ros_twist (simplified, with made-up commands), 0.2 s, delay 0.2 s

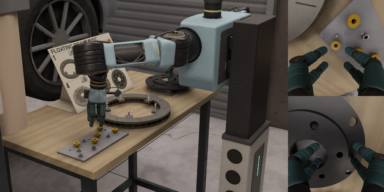R 381 -378 901, -7 -1 -100, -99 -7 7, 65, tips 18 -41 131, 19 41 131, -19 41 131, -19 -41 131. L 402 244 903, 7 8 -99, -75 66 0, 35, tips 19 26 131, 19 -25 131, -19 -25 131, -19 25 131. Base. Camera -565 1375 1546, 52 -78 -35, -84 -55 0

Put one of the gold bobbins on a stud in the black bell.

right_twist: {linear: {x: 0.000, y: 0.000, z: 0.000}, angular: {x: 0.00, y: 0.00, z: 0.00}}
right_gripper: {position: 0.035}
right_thumb: {thumb_x: 0.000, thumb_y: 0.026, thumb_z: -0.007}
right_index: {index_x: 0.000, index_y: -0.047, index_z: -0.011}
right_middle: {middle_x: 0.000, middle_y: -0.045, middle_z: -0.011}
right_ring: {ring_x: 0.000, ring_y: 0.046, ring_z: -0.011}
left_twist: {linear: {x: 0.000, y: 0.000, z: 0.000}, angular: {x: 0.00, y: 0.00, z: 0.00}}
left_gripper: {position: 0.035}
left_thumb: {thumb_x: 0.000, thumb_y: 0.000, thumb_z: 0.000}
left_index: {index_x: 0.000, index_y: 0.000, index_z: 0.000}
left_middle: {middle_x: 0.000, middle_y: 0.000, middle_z: 0.000}
left_ring: {ring_x: 0.000, ring_y: 0.000, ring_z: 0.000}
cmd_vel: {linear: {x: 0.000, y: 0.000}, angular: {z: 0.00}}
